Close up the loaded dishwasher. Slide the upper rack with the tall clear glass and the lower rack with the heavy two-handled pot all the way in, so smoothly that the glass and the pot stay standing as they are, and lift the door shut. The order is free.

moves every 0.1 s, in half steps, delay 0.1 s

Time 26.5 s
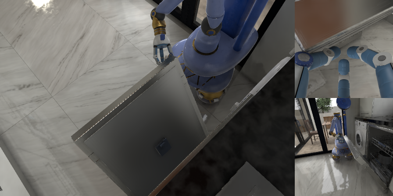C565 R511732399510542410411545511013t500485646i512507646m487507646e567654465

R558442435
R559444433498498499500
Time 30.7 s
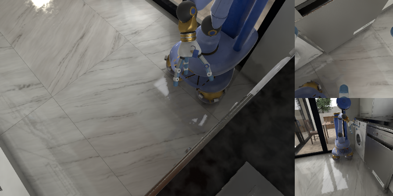C565 R535696360511574434409534523142t500420647i570541647m429541647e585654459

hold
hold
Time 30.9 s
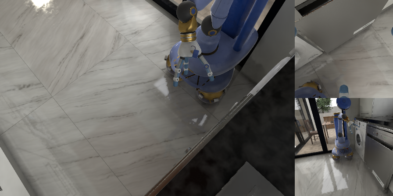C565 R535696360511574434409534523142t500418647i571541647m429541647e585654459

hold
hold
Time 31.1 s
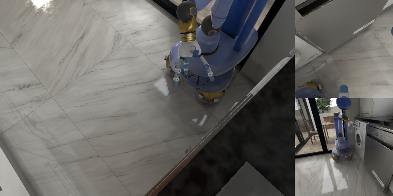C565 R535696360510574434409534523142t500417647i571541647m429541647e585654459

hold
hold
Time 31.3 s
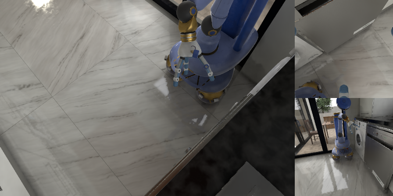C565 R535696360510574434409534523142t500417647i571541647m429541647e585654459

hold
hold
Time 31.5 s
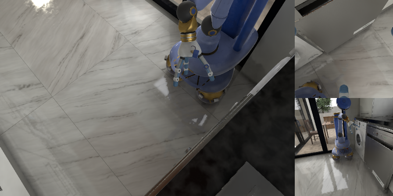C565 R535696360510574434409534523142t500417647i571541647m429541647e585654459

done
